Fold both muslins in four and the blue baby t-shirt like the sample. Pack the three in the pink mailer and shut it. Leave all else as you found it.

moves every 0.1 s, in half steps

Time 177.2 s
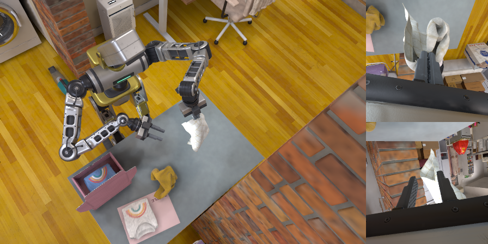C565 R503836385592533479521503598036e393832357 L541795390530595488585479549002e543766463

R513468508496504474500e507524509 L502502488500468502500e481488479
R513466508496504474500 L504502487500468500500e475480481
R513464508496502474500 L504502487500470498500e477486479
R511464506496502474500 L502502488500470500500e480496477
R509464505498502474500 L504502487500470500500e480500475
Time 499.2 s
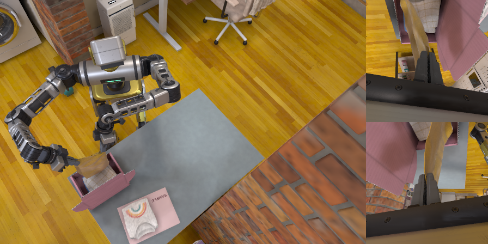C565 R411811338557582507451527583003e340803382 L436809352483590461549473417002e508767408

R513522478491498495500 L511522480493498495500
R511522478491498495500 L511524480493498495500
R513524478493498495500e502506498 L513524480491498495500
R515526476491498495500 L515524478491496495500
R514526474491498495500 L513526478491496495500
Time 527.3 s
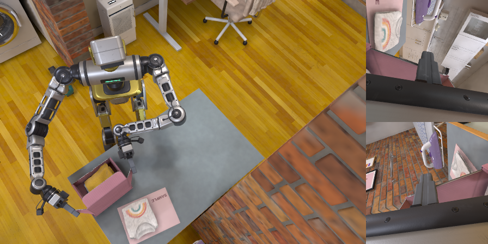C565 R413838286583521448485597517000e348834384 L471838335538521410514402483000e519813402

R503500510500498498500 L488500500
R501500510 L488500502
R503500510500496500500 L488500502
hold
L496500499
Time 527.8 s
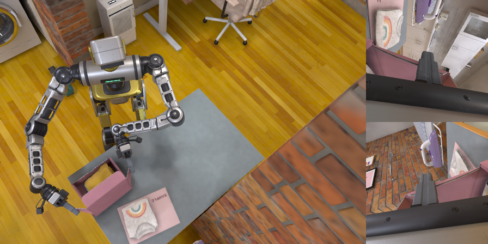C565 R413838288583521449485598517000e347834385 L469838336539521410514402483000e517813401

hold
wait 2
R505500507 L494500499
R506500513 L488500500
R504500514 L486498500
R504500514 L486500498
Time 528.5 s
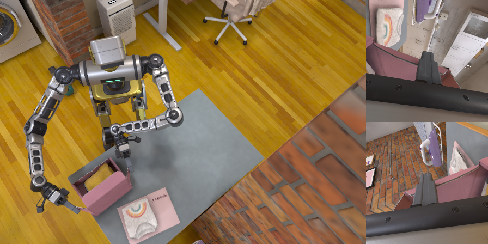C565 R413838290583521449485598517000e346835386 L467838336539521410514402483000e515814400

R506500511 L488500498
R506500511 L488500498
R506500513 L488500498
R506500511 L488500498
R506500511 L490500498
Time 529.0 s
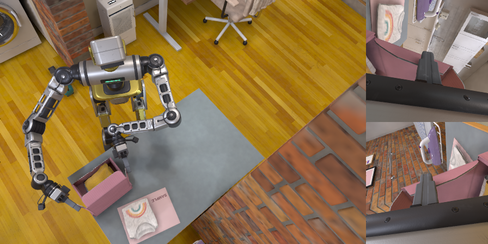C565 R414838292583521449485598517000e343835388 L464838336538521410514402483000e512814399

R508500511 L489500496
R507500509 L489500496
R505500509 L490500498
hold
hold
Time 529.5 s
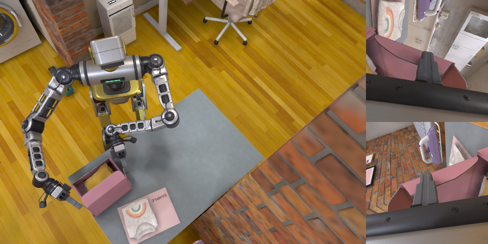C565 R414838294583521449485598517000e342836389 L462839336539521410514402483000e510815399

R504500501
hold
L498500498500500502500
R503498506502496500500 L493498497500502502500
R503496510504494499500 L490494498501506504500
R504494512504492501500 L488494498501510504500
R506496511504490501500 L488496498501510504500
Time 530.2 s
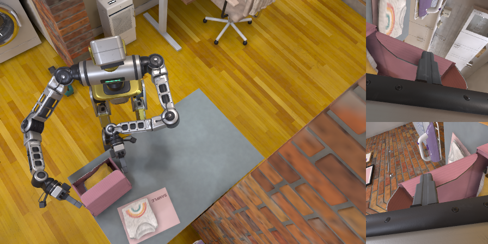C565 R415838296585523452484597518000e342835389 L460838335535522409515403482000e511814399

R503498510504492501500 L490498499503508504500
R506500511504492499500 L488500498503506504500
R508500513504492499500 L488502498501506504500
R508502513504492501500 L488502498501506506500
R505504509504494501500 L490504498501508506500
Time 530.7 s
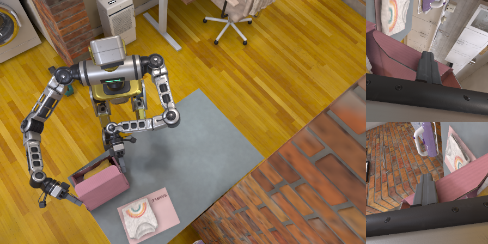C565 R415838298587525458482596520000e342834388 L458838335530525408518404480000e512814399

R506504511504494501500 L488504500503508504500
R504506512504492501500 L488504504503508504500
R502506514506492501500e496492499 L486504504503508506500
R500508514506494501500 L487506506503506506500e502496500
R498510516507494503500 L485506508503506506500
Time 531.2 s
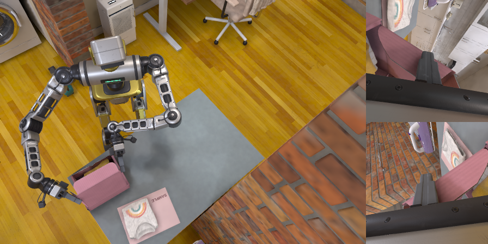C565 R414839300589527463480595523000e341833388 L456839337525529407521405476000e513815400

R494514517507492503500 L483506511501508506500
R494516517507492503500 L481510511501508506500
R492518517507494503500 L481512511503508506500
R490518518507494503500 L482510513503506506500
R496514513
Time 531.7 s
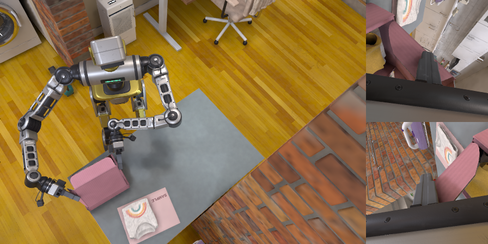C565 R411841304590531468477594527000e339833390 L453842341519532407524407473000e514816400

L494502501
L496500499500502500500
hold
R500506500 L500500498
R489504483 L519498503
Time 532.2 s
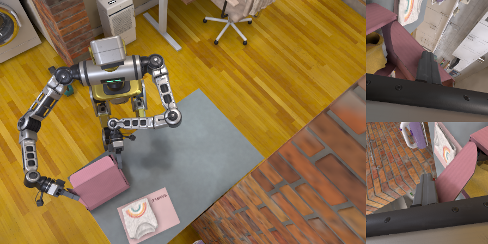C565 R410841304590531469477593527000e338833390 L453842341518532407524407473000e514816400

R477502465 L540496510
R470496458 L551494515
R470494460 L549494515
R475492467 L540494508e543486520
R482494472500502502510 L535494503502500500510
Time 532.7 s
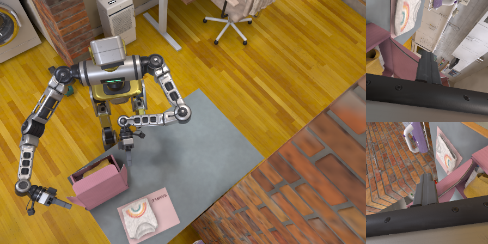C565 R403840294590532470476593527000e346829383 L465840344517532407524407473000e525815405

R487494478505510509507 L528494498509496503507
R489494483509518517509 L521494495517490506500
R490494485509522519500 L519494493521488505505
R492496487511524519504 L517494493523488505508
R494494487511524521500 L519494493523488505500
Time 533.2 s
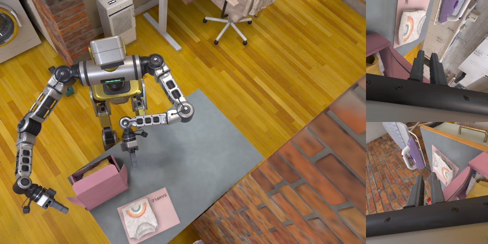C565 R400839290577548458469586540012e344824383 L471839343524548416531414460012e528812406

R494494489511522521504 L517494493521488505504
R495494491511522521500e491466497 L515496492521488505500
R497496490511522521504 L515496492523488505504
R497496492509522519500 L515494492523488505500
R499496496509522519504 L513494490521490505504
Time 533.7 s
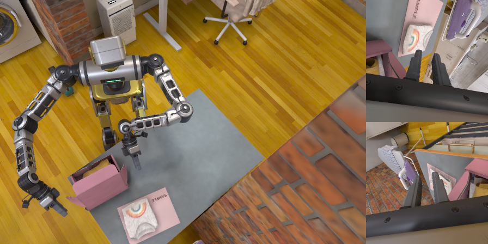C565 R399838287557565449463575555024e342816382 L475837340530565431539425446024e526809405

R497494496511524521500 L510494488521490505500
R498494498511522519500 L510496488519488503500
R500496498506514511500 L505498493512492502500
hold
hold
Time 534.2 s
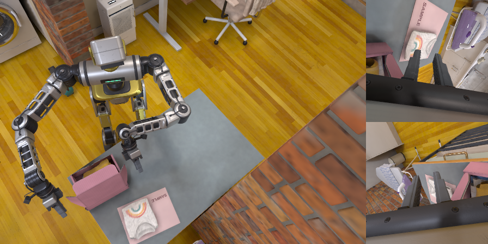C565 R399836287542573447463568564024e345811380 L476837339532574441545433441024e523807403

hold
R499502518495500497500 L474502502493502497500
R499502536491502495500 L450502503489502494500
R500502538489504494500 L446502504489504492500e463494483
R505500532491502491500 L462502502491502493500
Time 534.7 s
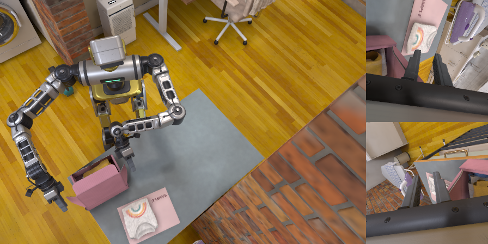C565 R399837293544568441467573560024e337813385 L467837339534568435540427445024e517807400

R509500521493500495500 L477502497493502497500
R508502513 L485502496
R506502511 L491500495500500500500
R506502511 L493500497
R506500511 L494500499
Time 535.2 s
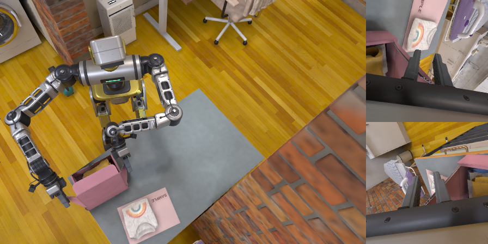C565 R400837297545566440468575558024e334814387 L464837338535566434539426446024e513806399

R508500513 L492500499
R506502513 L490500499
R504502514 L490500501
R506502513 L490500501
R508500511 L490500499
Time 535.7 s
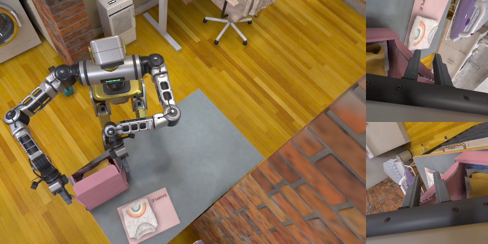C565 R402837301545566440468575558024e332814389 L462837339535566434539426446024e511806398

R508500511 L490500498
R506500511 L490502498
R507500509 L488502498
R507500509 L488500498
R509500509 L490500498
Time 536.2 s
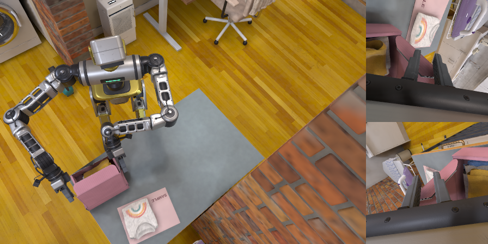C565 R404837303545566440468575558024e332814389 L459838338535566434539426446024e508807397

R509500509 L491500497
R509500509 L489500496
R509500507 L489500496
R507500507 L489500496
R509500509 L489500496
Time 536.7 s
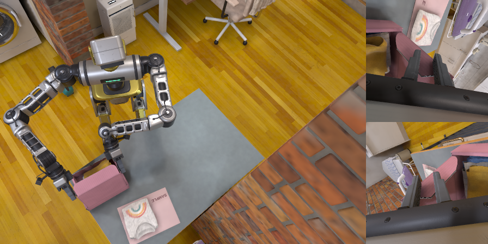C565 R406837305545566440468575558024e332814389 L456838337535566434539426446024e505807397

R509500509 L489500496
R509500507 L489500496
L491500495
hold
R504500501
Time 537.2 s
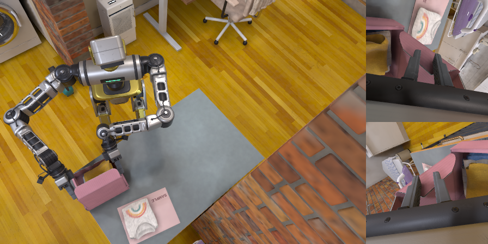C565 R407837306545566440468575558024e332814389 L455838336535566434540426446024e503807396

hold
R502500502 L498500500
R499504508495500495500 L495502507493500497500
R494506515489500492500 L490506514487500492500
R490508518484498490500 L488508518484502490500
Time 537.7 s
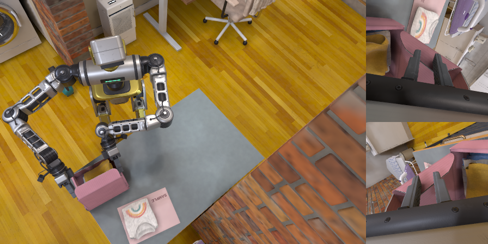C565 R406838308547561436471579554024e329815392 L453838338538561430537421451024e502807396

R490506518484498490500 L488508518484502490500
R490508516486500490500 L488510516485500492500
R490508516486500490500 L488510516485500492500
R490510516485500492500 L490510516486500490500
R492508515487500492500 L490510516487500492500
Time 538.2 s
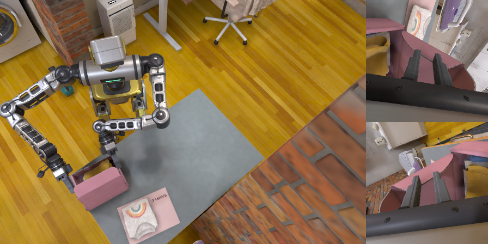C565 R403841312551547428478588542024e322817400 L451841343542547423530412462024e499809396

R498506510491498495500 L493506509491500495500
L498502502
R500500500500500500500
R500500500
hold
R502500500500498502500 L502500498502502500500
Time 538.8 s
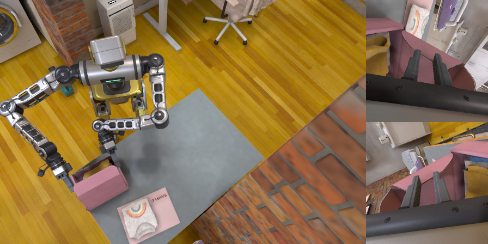C565 R403841313552545427480589540024e321818402 L450841343543545421528411465024e498810395

R505496491499492510500 L507494491509510495500
R509492480497486519500 L516490484516516487500
R513488478495482523500 L517488481518518485500
R511490480497482521504e512494482 L516490484519516489504e525472504
R508490485505492509500e517488477 L512490486512506500500
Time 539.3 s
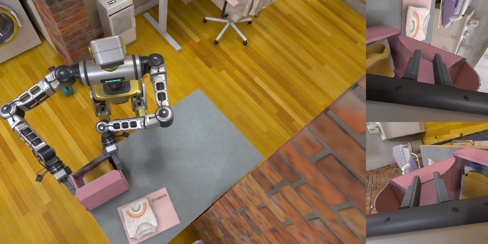C565 R405839309553551433461586535028e324816397 L453839340537552423515415450028e503805396

R508488487514504500503e515484480 L510488486506496513503
R508488489517510493500e515490482 L506488489503490520500
R507492491519512493503 L507490491501490520503
R507490491519512493500 L507492491501490520500
R506488489519510493512 L506490489501490518512
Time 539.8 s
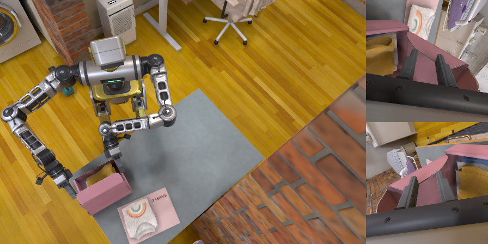C565 R407836306551560438468580551034e329813391 L456836337534560428532420449034e506805397

R506490489516508498500 L506488489504492514500
R506488487512504502512 L506488489508496511512
R508486487510502502500 L508486489507498509500
R508484487509502503512 L510486488507498507512
R508484487509502505500 L510484486507498507500
